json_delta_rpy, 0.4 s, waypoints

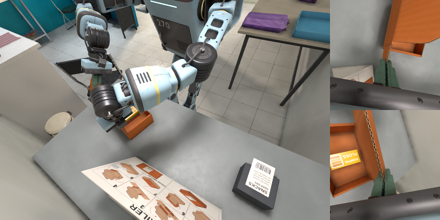R 606 4 259, 55 9 -83, 83 -5 55, 2. L 639 204 204, -4 -28 -96, -100 7 2, 2. Base. Camera 699 587 700, -37 -47 -80, -69 72 -11

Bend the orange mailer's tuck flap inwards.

{"right": {"rotation": {"roll": -0.3, "pitch": -3.3, "yaw": -0.2}, "grip": 0.00}, "left": {"position": {"x": -0.9, "y": 0.0, "z": -0.2}, "rotation": {"roll": 0.3, "pitch": 0.5, "yaw": 0.6}, "grip": 0.00}, "base": {"forward": -0.1, "left": 0.5, "turn_left": 0.0}}
